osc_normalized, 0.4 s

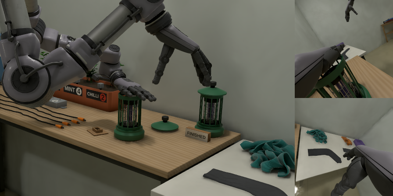R 452 -217 1140, 0 0 -100, 100 0 0, 96, tips 15 -12 123, 26 105 124, 5 106 125, -16 106 122, -40 102 103. L 378 286 913, 12 -44 -89, -58 70 -42, 29, tips 56 -104 75, 30 -143 97, 5 -153 102, -20 -145 98, -43 -118 90. Base. Camera 239 -1232 1362, 13 96 -25, 99 -12 4

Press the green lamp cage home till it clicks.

[0.000, 0.000, 0.000, 0.000, 0.000, 0.000, -1.00, 0.000, 0.000, 0.000, 0.000, 0.000, 0.000, 0.000, 0.000, 0.000, 0.000, 0.000, 0.000, 0.000, 0.000, 0.000, -0.015, -0.008, -0.082, 0.000, 0.000, 0.000, 0.39, 0.000, 0.000, 0.000, 0.000, 0.000, 0.000, 0.000, 0.000, 0.000, 0.000, 0.000, 0.000, 0.000, -0.004, -0.007, 0.000, 0.000, 0.000]
